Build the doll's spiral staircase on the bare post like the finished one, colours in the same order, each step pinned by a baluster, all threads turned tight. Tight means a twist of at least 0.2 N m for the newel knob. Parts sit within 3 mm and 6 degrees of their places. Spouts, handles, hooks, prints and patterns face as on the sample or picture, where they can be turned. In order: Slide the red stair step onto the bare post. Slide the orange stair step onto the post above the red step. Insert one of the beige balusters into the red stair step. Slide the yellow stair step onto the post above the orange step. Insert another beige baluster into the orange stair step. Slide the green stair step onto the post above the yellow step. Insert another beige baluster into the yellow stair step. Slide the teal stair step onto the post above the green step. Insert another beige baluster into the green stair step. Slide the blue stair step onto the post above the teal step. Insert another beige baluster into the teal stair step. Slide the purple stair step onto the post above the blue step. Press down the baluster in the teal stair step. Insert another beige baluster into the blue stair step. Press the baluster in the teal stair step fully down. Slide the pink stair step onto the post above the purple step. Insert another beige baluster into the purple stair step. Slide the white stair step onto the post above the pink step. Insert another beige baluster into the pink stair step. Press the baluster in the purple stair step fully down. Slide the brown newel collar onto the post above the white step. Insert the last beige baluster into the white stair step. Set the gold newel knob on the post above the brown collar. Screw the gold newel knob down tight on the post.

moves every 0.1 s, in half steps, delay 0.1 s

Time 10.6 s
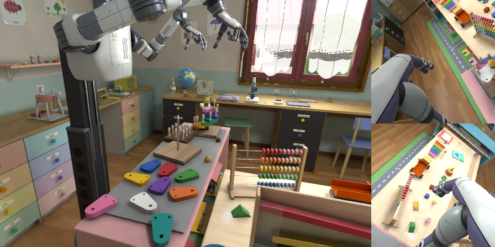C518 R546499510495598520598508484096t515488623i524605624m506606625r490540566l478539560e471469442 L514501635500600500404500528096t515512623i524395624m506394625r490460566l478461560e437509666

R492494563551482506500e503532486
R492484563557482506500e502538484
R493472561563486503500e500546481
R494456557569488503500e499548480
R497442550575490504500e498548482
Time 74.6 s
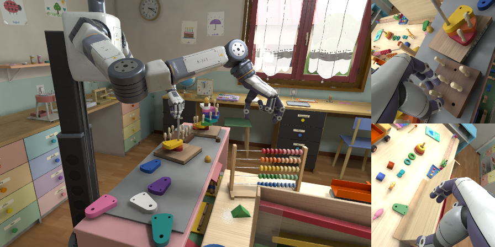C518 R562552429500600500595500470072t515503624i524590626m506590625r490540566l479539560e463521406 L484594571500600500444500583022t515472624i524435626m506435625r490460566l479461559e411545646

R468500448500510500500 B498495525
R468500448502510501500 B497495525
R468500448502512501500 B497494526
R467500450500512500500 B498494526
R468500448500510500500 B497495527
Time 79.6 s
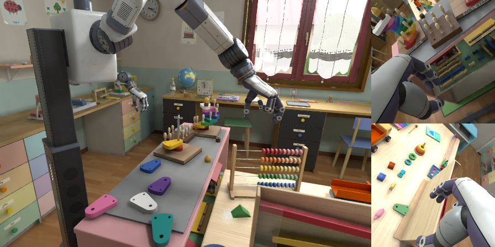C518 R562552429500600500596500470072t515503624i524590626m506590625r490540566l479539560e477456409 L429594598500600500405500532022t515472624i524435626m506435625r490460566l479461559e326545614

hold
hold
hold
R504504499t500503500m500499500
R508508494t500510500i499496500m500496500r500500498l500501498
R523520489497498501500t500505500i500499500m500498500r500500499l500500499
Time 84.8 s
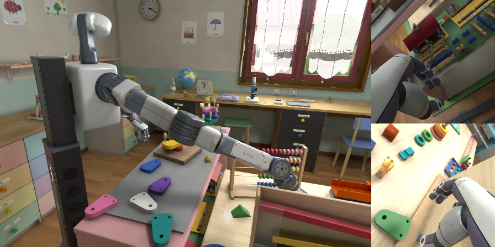C518 R602642410500599484599498484068t515505624i524588626m506588625r490540566l478539560e502563425 L429647598500600500405500532022t515472624i524435626m506435625r490460566l479461559e326597613

R500544500e502544501 L500544500e500544500
R500544500e502544501 L500544500e500544500
R500546500e500544500 L500544500e500544500
R500542500e500542500 L500542500e500544500
R500540500e501540498 L500540500e499542502
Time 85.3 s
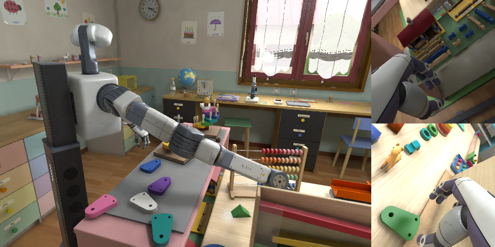C518 R602653410500599484599498484068t515505624i524588626m506588625r490540566l478539560e502574425 L429658598500600500405500532022t515472624i524435626m506435625r490460566l479461559e326608613

R500544500e500544500 L500544500e500544500
R500544500e500546500 L500544500e500544500
R500544500e500544500 L500544500e500544500
R500544500e500544500 L500544500e500544500
R500542500e500544500 L500544500e500544500
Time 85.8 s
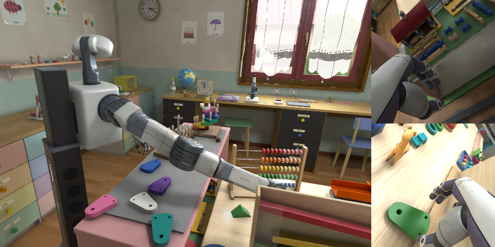C518 R602664410500599484599498484068t515505624i524588626m506588625r490540566l478539560e502586425 L429670598500600500405500532022t515472624i524435626m506435625r490460566l479461559e326619613

R500538500e499540497 L500540500e499542502
R500532500e498534495 L500530500e501540504
R500522500e499524496 L500522500e501530504
R500514500e501514498 L500514500e499518502
Re500506500
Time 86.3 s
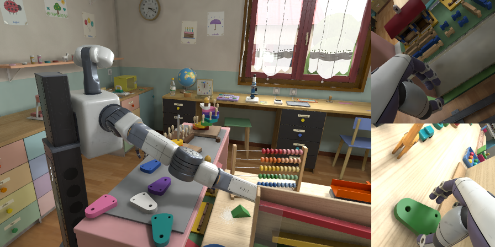C518 R602671410500599484599498484068t515505624i524588626m506588625r490540566l478539560e502593424 L429677598500600500405500532022t515472624i524435626m506435625r490460566l479461559e326628614

hold
hold
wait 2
R499504497
R499510497502500501500
R499516496503500503500
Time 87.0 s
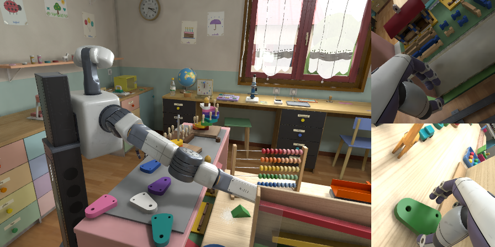C518 R602672410500599484599498484068t515505624i524588626m506588625r490540566l478539560e502594424 L429677598500600500405500532022t515472624i524435626m506435625r490460566l479461559e326628614

R498522493503502503500
R498526495
R499526497502500501500
R500520500
R500514500
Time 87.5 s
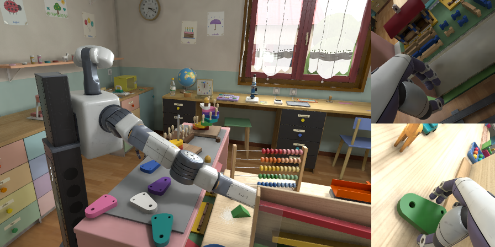C518 R602678409498599487599500484068t515505624i524588626m506588625r490540566l478539560e503599428 L429677598500600500405500532022t515472624i524435626m506435625r490460566l479461559e326628614

hold
hold
hold
hold
Rt500506500i500496500m500495500 L501496504
L500488511500502500500
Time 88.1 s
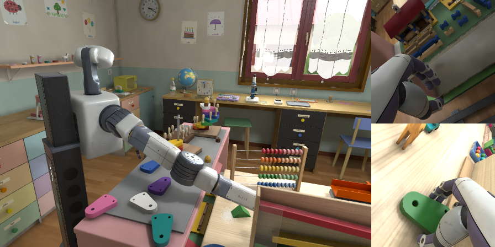C518 R602679409498599487599500484067t515505624i524588626m506588625r490540566l478539560e503600429 L429677598500600500405500532022t515472624i524435626m506435625r490460566l479461559e326628614

R500500500500498500500i500496500m500495500 L498468523500506500500
Rt500505500i500495500m500495500 L498448535500510500500
Rm500499500 L500430547500512500500
Rt500499500i500495500 L500420553500512500500
R500500500500498500500i500495500 L499414557500514500500
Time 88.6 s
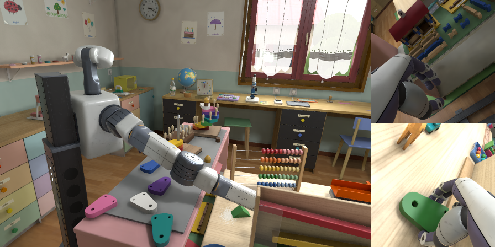C518 R602679409498599487599500485056t515511624i524581626m506583626r490540566l478539560e503600429 L429665606500600500408500538022t515472624i524435626m506435625r490460566l479461559e327620621

Rt500503500i500499500m500498500 L499416557500514500500
R500496500t501513499i500497499m500495499r500500498l501500498 L499416557500514500500
R502492501t501521498i499494499m500491498r500500497l501500497 L499418557500514500500
R501480503t501522497i499491499m500490498 L499426551500512500500
R500470506t501521497i499489499m500488498r500500497l501500497 L499436544500510500500
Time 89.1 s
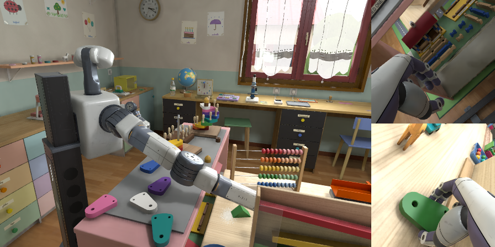C518 R602678409498599487599500486053t516513624i524580625m506582625r490540564l479539558e503599428 L429643621500600500413500549022t515472624i524435626m506435625r490460566l479461559e330611628

R499456508r500500497 L498456529499508502500
R498446512500498500500l501500498 L498478516
R498430518502496501500t501521497r500500497l500500498 L500492506
R495418526502494501500
R494406534502494501500m500489498r500501497l500500498 L500500500
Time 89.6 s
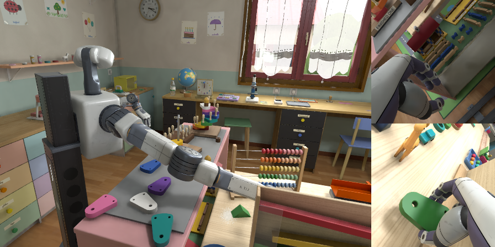C518 R602664412498599487599500488053t516513624i524579625m506582625r490540560l479539554e500586420 L428635626500600500415500553022t515472624i524435626m506435625r490460566l479461559e333609630

R492402540504492501500
R491400548504488501500
R487404553504488501500r500501498l500501499
R485406559504486501500
R487410561506486502500
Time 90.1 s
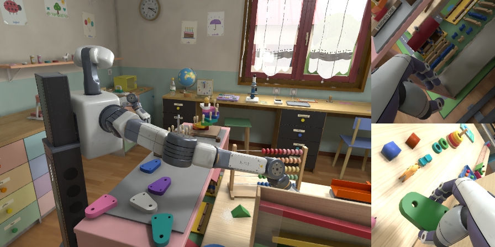C518 R599640424499599489600501496053t516513624i524579625m506582625r490541557l479540552e496572414 L428635626500600500415500553022t515472624i524435626m506435625r490460566l479461559e333610630

R485414567506484502500
R485418571506482502500r499501499l500501499
R484422575506480502500
R481428582506480502500
R480436586506478500500
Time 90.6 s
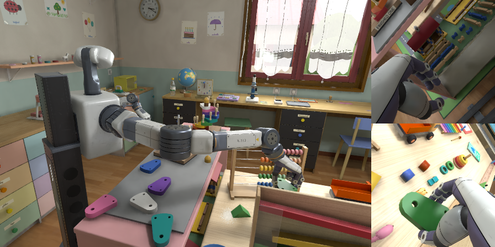C518 R595618442499600493599502512053t516513624i524579625m506582625r490542556l478541551e494568412 L428635626500600500415500553022t515472624i524435626m506435625r490460566l479461559e333609630

R478444590506478500500
R479454594506476500500
R478464598506476500500
R481476589506478500500
R484486575504482501500
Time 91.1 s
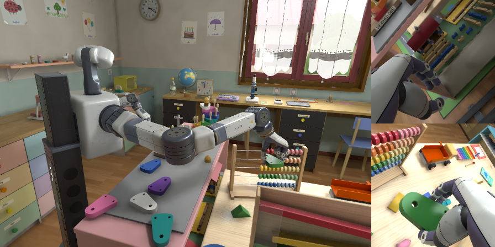C518 R589606466500600498595501532053t516513624i524579625m506582625r490542556l478541551e498575416 L428635626500600500415500553022t515472624i524435626m506435625r490460566l479461559e333609630

R489494549504490501500
R495498526502494501500
R497500509
hold
hold
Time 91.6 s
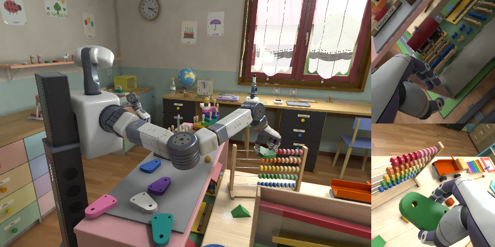C518 R587605475500600500592500539053t516513624i524579625m506582625r490542556l478541551e500578419 L428635626500600500415500553022t515472624i524435626m506435625r490460566l479461559e333609630

hold
R501496498e499490496 L500498500
R501488498e499482497 L500488500e501490498
R500476500e499472497 L500476500e501478498
R499466502e500464500 L500464500e498466499
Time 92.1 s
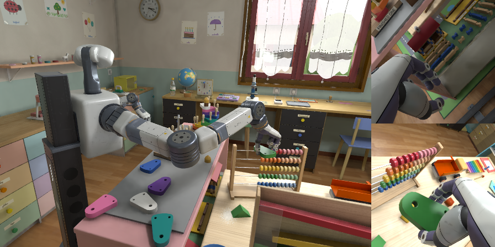C518 R587602475500600500592500539053t516513624i524579625m506582625r490542556l478541551e500575418 L428633626500600500415500553022t515472624i524435626m506435625r490460566l479461559e333607629

R500454500e500458500 L500456500e500458500
R500444500e501456503 L500446500e499452502
R500444500e501456503 L500444500e501452503
R500452500e500456500 L500452500e500454500
R500454500e500456500 L500456500e498456499
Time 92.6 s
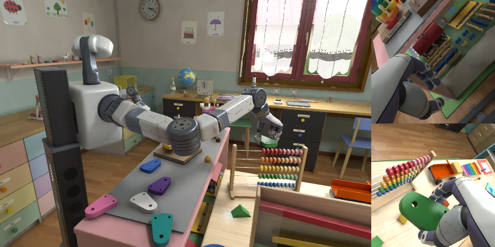C518 R587589475500600500592500539053t516513624i524579625m506582625r490542556l478541551e501564419 L428620626500600500415500553022t515472624i524435626m506435625r490460566l479461559e333596630

R500456500e500456500 L500456500e498456499
R500452500e500456500 L500454500e498454499
R500456500e498454499 L500454500e498454499
R500450500e500452500 L500452500e500452500
R500452500e498452499 L500454500e498454499
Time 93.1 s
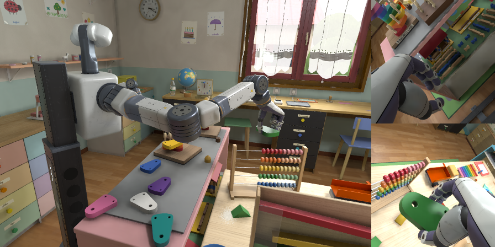C518 R587577475500600500592500539053t516513624i524579625m506582625r490542556l478541551e501552419 L428608626500600500415500553022t515472624i524435626m506435625r490460566l479461559e333584630

R500454500e498452499 L500454500e498454499
R500456500e499452497 L500456500e498454499
R500452500e498452499 L500454500e498454499
R500452500e500454500 L500454500e498454499
R500456500e499454497 L500456500e498454499
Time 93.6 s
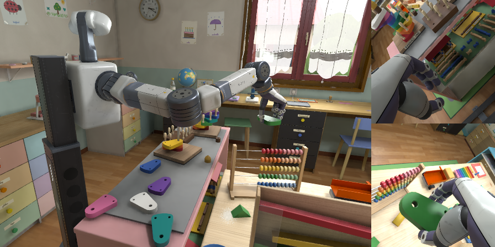C518 R587565475500600500592500539053t516513624i524579625m506582625r490542556l478541551e501540419 L428596626500600500415500553022t515472624i524435626m506435625r490460566l479461559e333572630

R500466500e497452497 L500466500e496456499
R500476500e497462497 L500478500e496470499
Re497482497 L500490500
hold
hold
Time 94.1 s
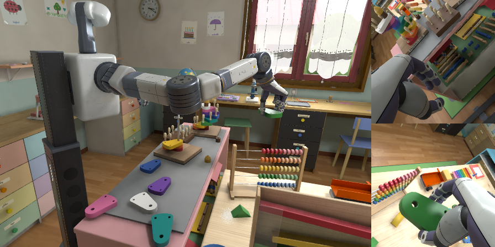C518 R587560475500600500592500539053t516513624i524579625m506582625r490542556l478541551e500533418 L428591626500600500415500553022t515472624i524435626m506435625r490460566l479461559e333565630

hold
hold
B500500497
B499499490
B497498478
B496498466
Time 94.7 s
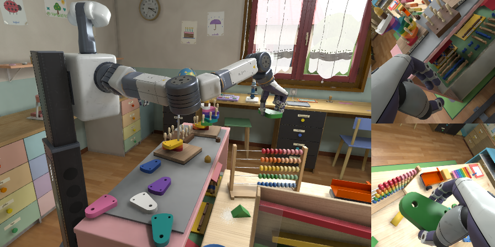C518 R586560471500600500593500537053t516513624i524579625m506582625r490542556l478541551e498533414 L431591625500600500416500555022t515472624i524435626m506435625r490460566l479461559e337565630

L499498497 B495497455
B494496445
B493495437
B492494430
B492493426
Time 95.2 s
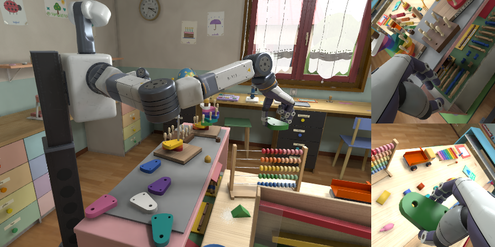C518 R575560430500600500598500519053t516513624i524579625m506582625r490542556l478541551e476533389 L452591611499600500428500570022t515472624i524435626m506435625r490460566l479461559e362565634

B492492421
B492492419
B493492420
B494492422
B495492426
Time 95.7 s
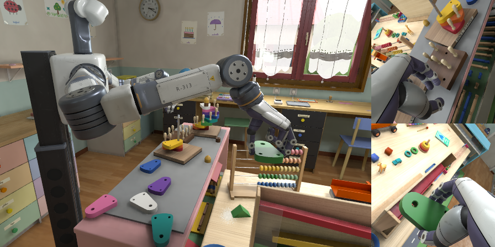C518 R546560372500600500599500490053t516513624i524579625m506582625r490542556l478541551e438533362 L479591581499600500451500587022t515472624i524435626m506435625r490460566l479461559e401565629

B495492431
B496492438
B497493447
B498495458
B499496469
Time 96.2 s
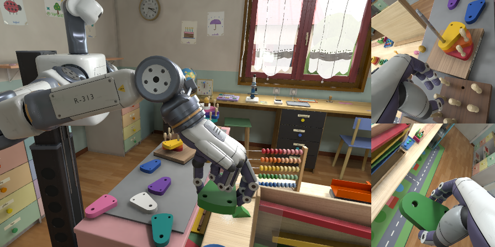C518 R512561334500600500595500468053t516513624i524579625m506582625r490542556l478541551e408533349 L495591552500600501472499596022t515472624i524435626m506435625r490460566l479461559e428565618

B499498480
hold
hold
hold
hold
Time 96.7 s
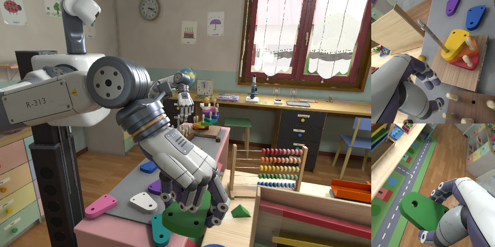C518 R504560327500600500593500463053t516513624i524579625m506582625r490542556l478541551e403533348 L497591546500600500477500597022t515472624i524435626m506435625r490460566l479461559e432565616

hold
hold
hold
hold
hold
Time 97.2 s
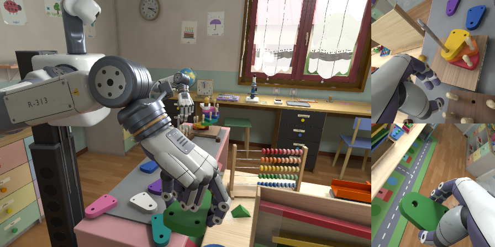C518 R504560327500600500593500463053t516513624i524579625m506582625r490542556l478541551e403533348 L497591546500600500477500597022t515472624i524435626m506435625r490460566l479461559e432565616

R500500506
R500500517
R502500541
R505498568500498500500
R507498600
R505498623498496499500
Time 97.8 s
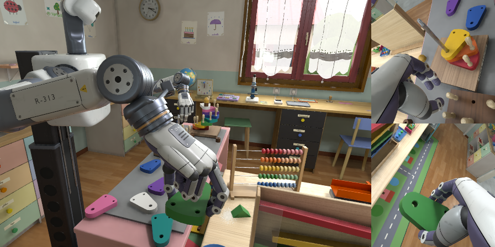C518 R505560337500600500593500464053t516513624i524579625m506582625r490542556l478541551e402532347 L497591546500600500477500597022t515472624i524435626m506435625r490460566l479461559e432565615

R502498637
R500498642500496500500
R498496642500496500500
R498498642 L500500500
R497498644500496500500
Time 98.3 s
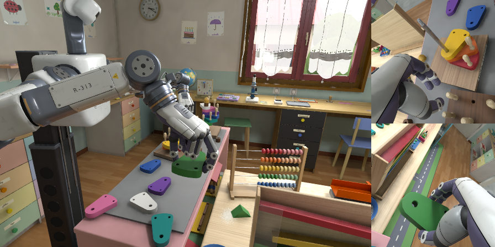C518 R505560373500600498594499466053t516513624i524579625m506582625r490542556l478541551e411539349 L497591546500600500477500597022t515472624i524435626m506435625r490460566l479461559e432565615

R496498643499496502500e592542529
R492498642499496502500
R491498643500496500500
R489500643500496500500e608518554
R489500645e608484556
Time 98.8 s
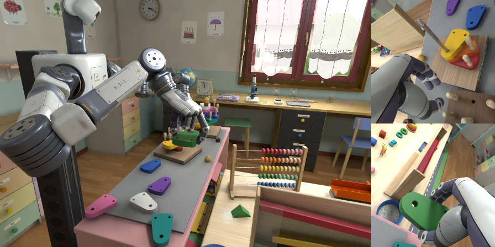C518 R502560409501600498595499469053t516513624i524579625m506582625r490542556l478541551e436548359 L497591546500600500477500597022t515472624i524435626m506435625r490460566l479461559e432565616

R487498642499496502500e601454555
R487500642499496502500e600438566
R485502641500496500500e596430575
R485504641500496500500e592418586
R485504641e584410602
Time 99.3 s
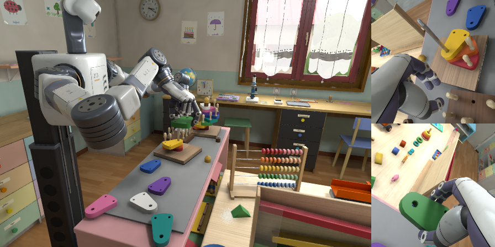C518 R499560446501600497596498472053t516513624i524579625m506582625r490542556l478541551e462533378 L497591546500600500477500597022t515472624i524435626m506435625r490460566l479461559e432566615

R484504641499496502500e572400613
R482508640t500522496m499489498r500501500l500501500e558400623
R481510642500496500500e543396634
R482516638e529410638
R483520630500496500500e524452636
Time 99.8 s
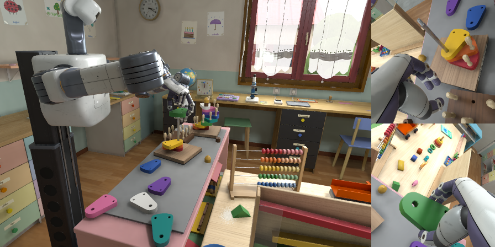C518 R494562482500600495597499475053t515513624i524579625m506582625r490543556l478542551e475507411 L497591546500600500477500597022t515472624i524435626m506435625r490460566l479461559e432565615

R485526607e520494611
R491528579e515516584
R496522545e508516548
R497514520e503508522
R498504506
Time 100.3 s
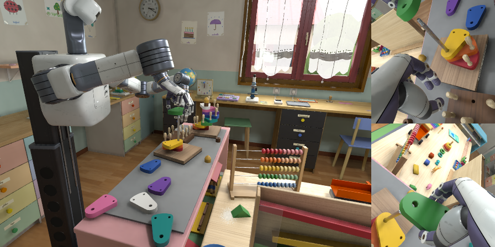C518 R491568503500600495597499476053t515513624i524579625m506582625r490543556l478542551e478508430 L497591546500600500477500597022t515472624i524435626m506435625r490460566l479461559e432565615

R499500502
hold
hold
hold
hold
R499504497501498498500
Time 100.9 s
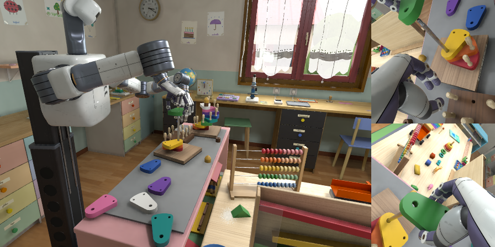C518 R491569504500600495597499476053t515513624i524579625m506582625r490543556l478542551e478508430 L497591546500600500477500597022t515472624i524435626m506435625r490460566l479461559e432566616

R497508497
R497516497503498499500 L501510498
R496522499503496499500 L503524497
R498528499 L504538495500502500500
R500532500 L504544495
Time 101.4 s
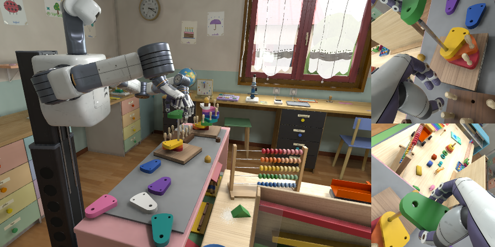C518 R491573503502600497598498479053t515513624i524579625m506582625r490543556l478542551e479510429 L498595546500600500477500597022t515472624i524435626m506435625r490460566l479461559e431567615

R500526500 L503534497
R500516500 L501518498
L500506500
hold
R500500500
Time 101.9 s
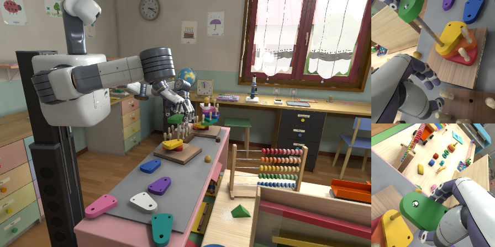C518 R491577503502600497598498479053t515513624i524579625m506582625r490543556l478542551e479513430 L498600545500600500478500597022t515472624i524435626m506435625r490460566l479461559e431569614

hold
hold
R500504500 L501504498
R500512500 L501512498
R500528500 L501530498
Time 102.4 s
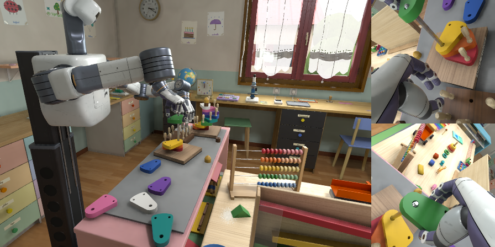C518 R491578503502600497598498479053t515513624i524579625m506582625r490543556l478542551e480513430 L498601545500600500478500597022t515472624i524435626m506435625r490460566l479461559e431569614

R501544498 L500540500
R500558500 L498536499
R500564500e506530508 L500522500
R498566499e505534510
R501562498e504530508 L500502500
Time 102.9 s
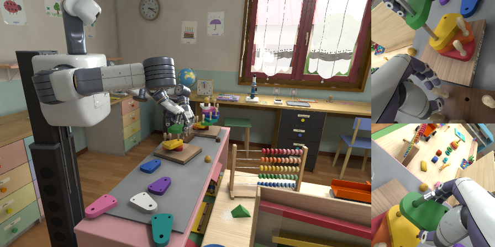C518 R491592503502600497598498479053t515513624i524579625m506582625r490543556l478542551e481521432 L498608545500600500478500597022t515472624i524435626m506435625r490460566l479461559e429571613

R498558499
R500550500
R500540500
R501530498
R501518498
